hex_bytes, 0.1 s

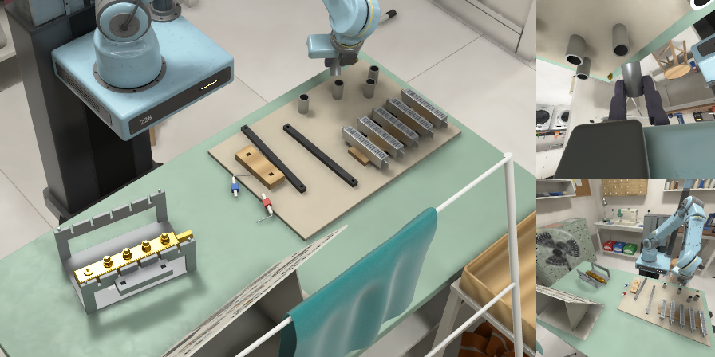R 192 1267 1444, -4 93 36, -99 0 -11, 21. Camera 1369, 2 75 66, 100 -3 0

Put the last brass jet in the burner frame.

8A482C7788736918C6FFE
